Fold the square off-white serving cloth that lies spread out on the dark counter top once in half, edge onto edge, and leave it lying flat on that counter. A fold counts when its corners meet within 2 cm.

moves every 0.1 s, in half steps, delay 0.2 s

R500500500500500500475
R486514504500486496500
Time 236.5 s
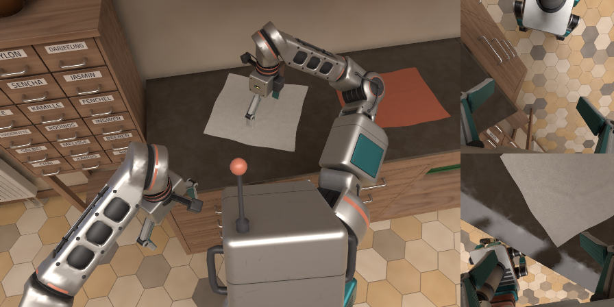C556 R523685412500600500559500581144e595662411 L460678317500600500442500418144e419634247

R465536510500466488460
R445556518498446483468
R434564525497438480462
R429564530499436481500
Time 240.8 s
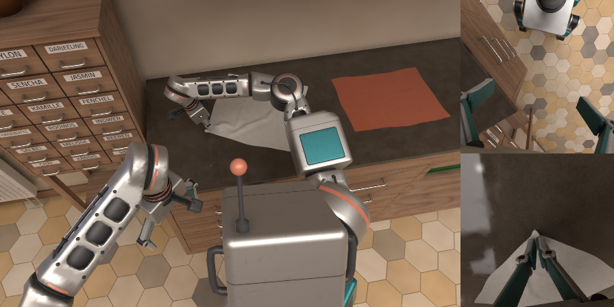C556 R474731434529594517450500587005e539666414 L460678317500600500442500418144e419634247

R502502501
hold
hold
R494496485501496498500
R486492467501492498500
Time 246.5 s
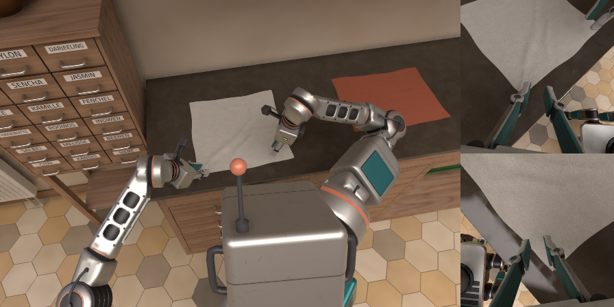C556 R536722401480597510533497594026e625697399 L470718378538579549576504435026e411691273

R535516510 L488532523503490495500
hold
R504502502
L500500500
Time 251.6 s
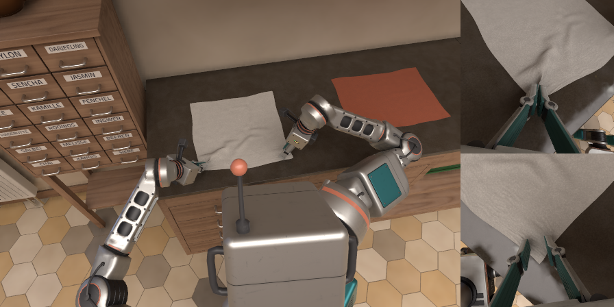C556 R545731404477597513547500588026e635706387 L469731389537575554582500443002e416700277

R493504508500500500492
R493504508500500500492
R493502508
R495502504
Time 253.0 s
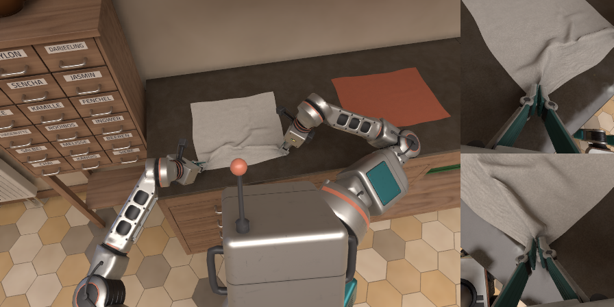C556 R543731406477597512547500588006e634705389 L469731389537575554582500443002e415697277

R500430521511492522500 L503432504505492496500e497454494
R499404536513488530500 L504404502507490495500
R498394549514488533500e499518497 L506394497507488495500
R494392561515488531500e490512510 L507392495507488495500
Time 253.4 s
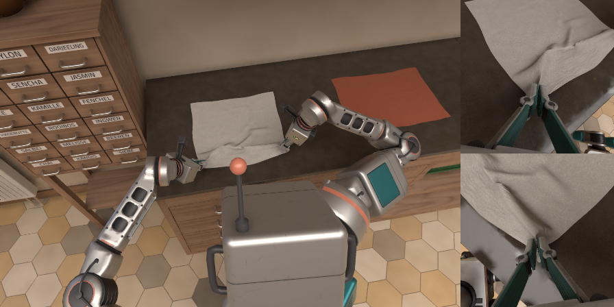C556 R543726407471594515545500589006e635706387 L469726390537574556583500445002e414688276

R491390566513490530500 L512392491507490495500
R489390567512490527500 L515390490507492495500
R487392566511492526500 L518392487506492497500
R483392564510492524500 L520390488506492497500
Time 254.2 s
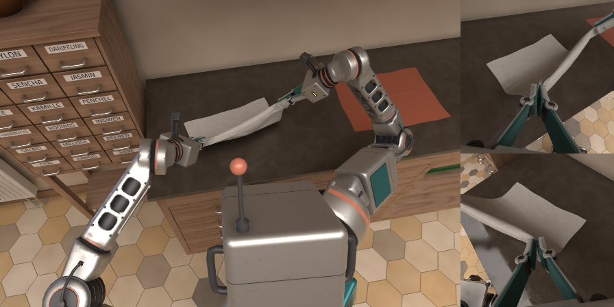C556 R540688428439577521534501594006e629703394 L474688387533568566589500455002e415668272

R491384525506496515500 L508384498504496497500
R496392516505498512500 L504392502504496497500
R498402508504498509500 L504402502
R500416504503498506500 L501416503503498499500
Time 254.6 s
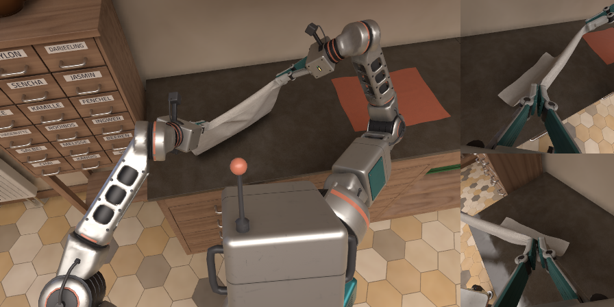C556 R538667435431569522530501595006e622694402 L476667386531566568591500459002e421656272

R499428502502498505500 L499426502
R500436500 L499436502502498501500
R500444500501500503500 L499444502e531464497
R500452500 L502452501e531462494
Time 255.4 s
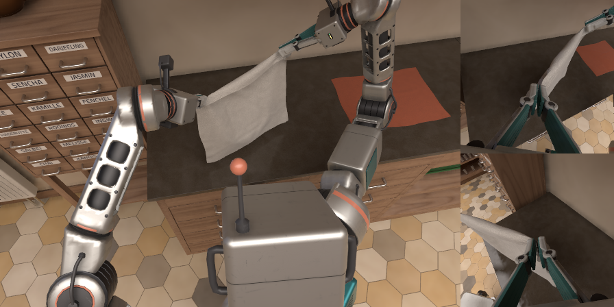C556 R537642436427565522529500596006e610680409 L477642386530565570592500460002e433642271

R451584560 L452586558515478494500
R450584562 L449586561516478495500
R449582565501500503500 L449584561515478497500
R445582568 L447584564515478497500
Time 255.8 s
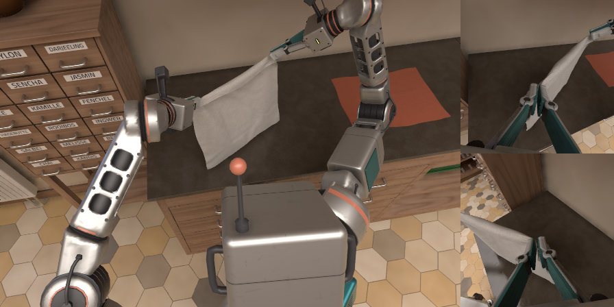C556 R531653443427565522529500596006e613685408 L470653394524559577596500470002e427648271

R445580568 L447580564514480496500
R449576565 L450578562513480498500
R457564554 L456564551512484500500
R475540534 L474540531
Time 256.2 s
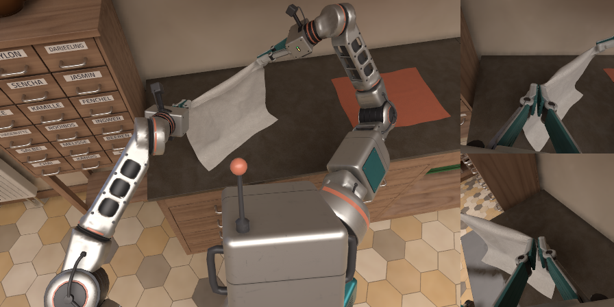C556 R522667455427565521528500596006e614688407 L461667405515551585599500483002e422657274

hold
L497502501
R500500500 L500500500500498500500
hold
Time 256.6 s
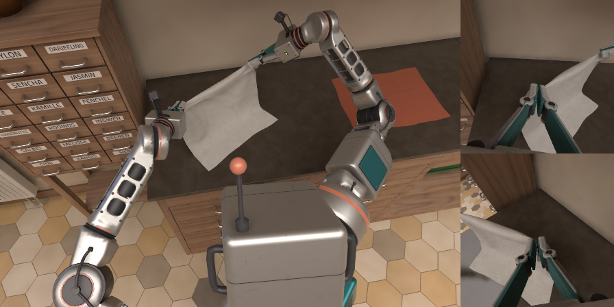C556 R516675462426564521528500596006e614688407 L456676411509547588599500490002e422663276

hold
hold
R501498498
hold
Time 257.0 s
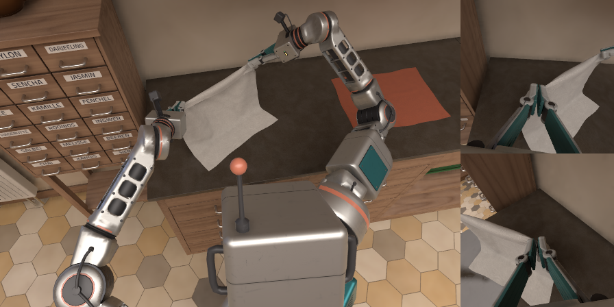C556 R516676462427564522529500596006e614688407 L456676412508547588600500490002e422663276

hold
hold
hold
hold
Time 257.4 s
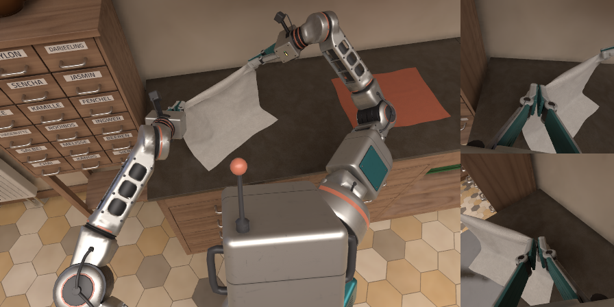C556 R516675462427564522529500596006e614688407 L456676411508547588600500491002e422663276

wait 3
R498504504 L496504503
R485528524 L484530521
R469558545 L474560540
R465588556499498497500 L475588546497500501500
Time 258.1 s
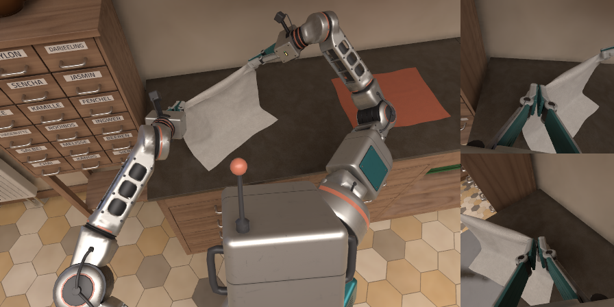C556 R516675462426564522529500596006e614688407 L456676411508547588600500490002e422663276

R475598546499494493500 L489596533493500501500
R502590513497486485500 L512588500487498502500
R526580478496480477500 L534578471480498503500
R543576455495474472500 L548576453474496502500
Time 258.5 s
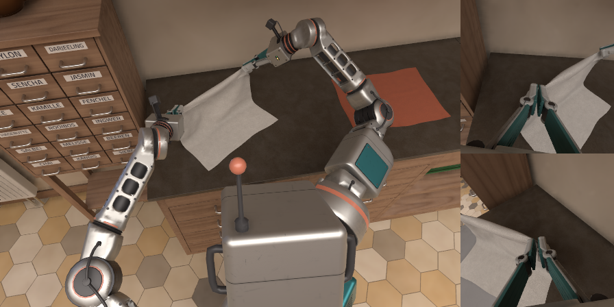C556 R511688470427566520527500596006e612689408 L452689418509549587600500490002e424671281

R551576444494472469500 L556574444470496502500
R555576437495472468500 L560576439470496502500
R555578432497474469500e526514485 L560578435471496503500
R555580432499476472500e532520479 L560580435476498503500
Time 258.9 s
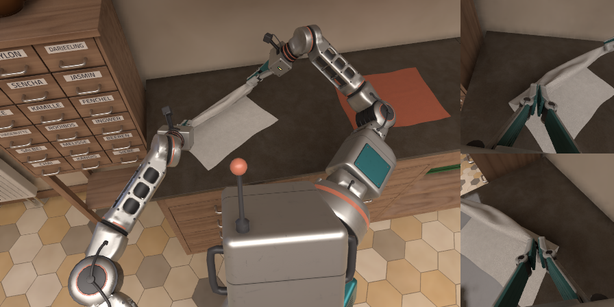C556 R517702464436576509514500599006e614690407 L459702412506560580600500492002e424670281

R553582436499480477500e535524473 L557582438478498502500e500516504
R548576444499484481500 L549574447484498500500e499522506
R539566453500488488500 L543566455487498500500
R532558463498492492500 L533560464491500500500
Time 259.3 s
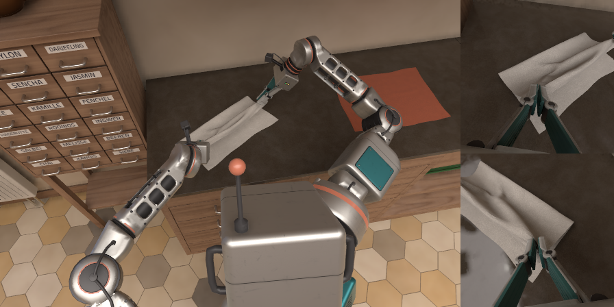C556 R527716453449586500499499600006e620693403 L469716401504571570600500494002e425669282

R522550473498496495500 L523552474e495526504
R514532483 L513532484e495524502
L507514492e497516501
Le500504500
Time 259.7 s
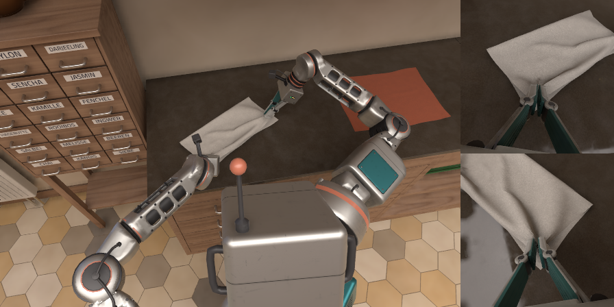C556 R533727446454589497493500600006e625696398 L476727394504575566600500495002e424673282

hold
hold
hold
hold
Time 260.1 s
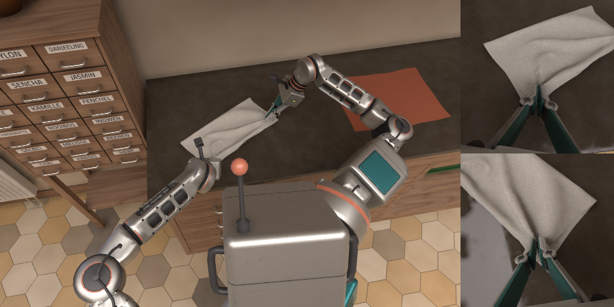C556 R534729444455589497494500600006e627697397 L477729393504575566600500494002e424675282

hold
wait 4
R501508503 L498506499
R504514505500500500506 L497512496499500502508
R508514502 L497512494
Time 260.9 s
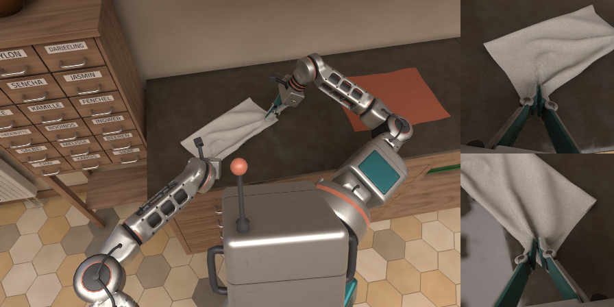C556 R534729444455589497493500600006e627697397 L477729393504575566600500494002e424675282

R511508501500500500519 L498506492500500500517
R511502497 L498500492
R511504497500500500514 L499502493500500500510
R512504500 L499502493
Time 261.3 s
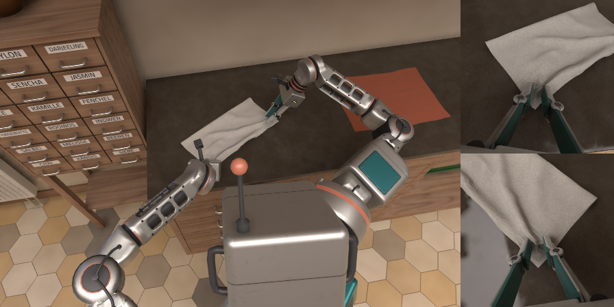C556 R535730445455589497493500600025e627697397 L476730392504575566600500494019e423675282

R513504498 L502502492
R510500499 L501500494
R504496500 L499494497
R502478501 L499476497
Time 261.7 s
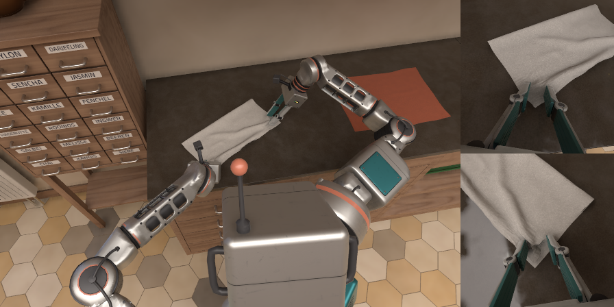C556 R537730444454589497493500600038e629697395 L476730390504575566600500494028e422675281

R504458500 L500456496
R510446499 L500448491
R513454500 L500454487
R511472501 L499472490
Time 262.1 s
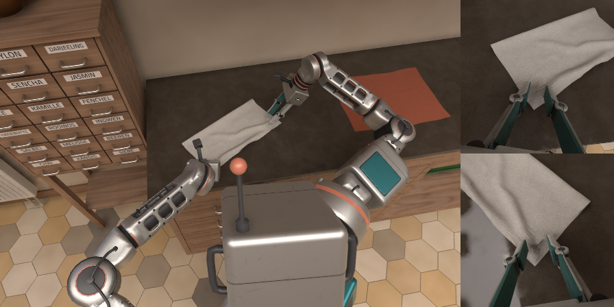C556 R537726445455589497493500600038e628697396 L476726390504575566600500494029e422673280

hold
hold
hold
hold
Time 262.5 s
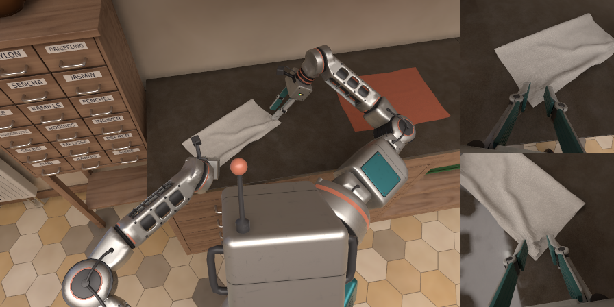C556 R539721445455589497493500600038e628696396 L476721388503576565600500494029e422670279

R518466501 L499468481500500500510
R536434501498500499506e495494504 L498436462500500500516
R554414502e495494504 L496414445
R559418500501500498511 L497420439500500500516
R557432504 L497434444
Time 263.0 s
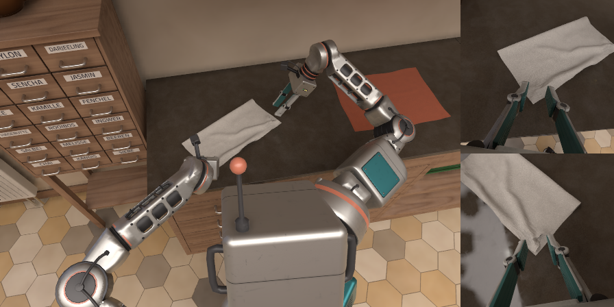C556 R543714445455589497493500600040e628695396 L476714384503575566600501494043e421667277

R548444503 L497444451
R531462501498500499500 L498462467
R515482501
L499498497498500499500
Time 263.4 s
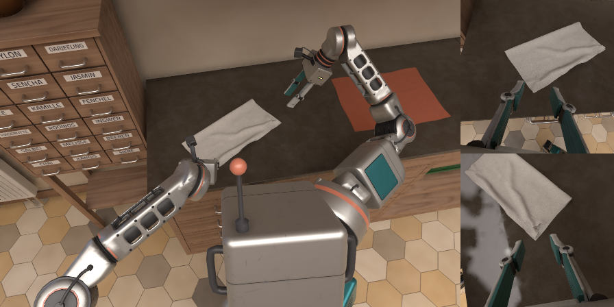C556 R552702445455589497494500600049e628694396 L475702375503575566600501494050e417659269

hold
hold
hold
hold
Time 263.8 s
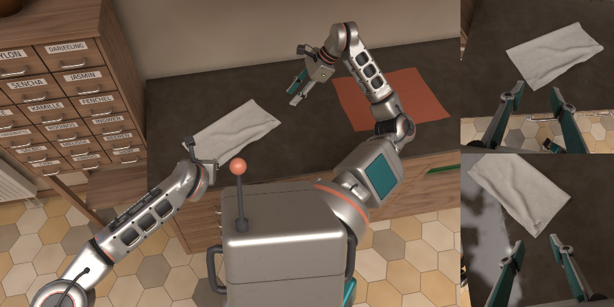C556 R553701445455589497494501600049e627693397 L475701374504575566600500494050e417657268

hold
hold
hold
hold
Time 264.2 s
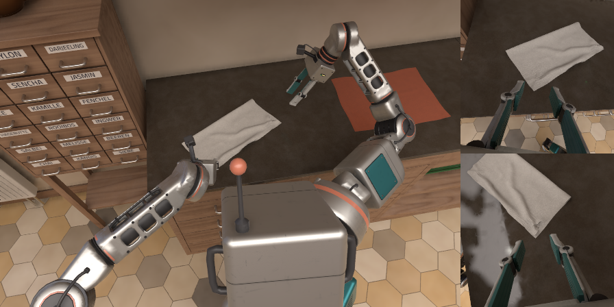C556 R553701445455589497494501600049e627693397 L475701374504575565600500494050e417657268

hold
hold
hold
hold
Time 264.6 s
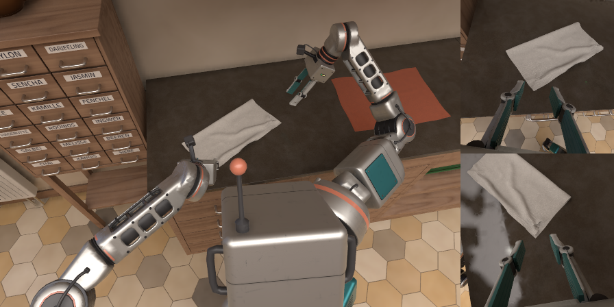C556 R553701445455589497494500600049e627693397 L475701374504575566600500494050e417657268

done
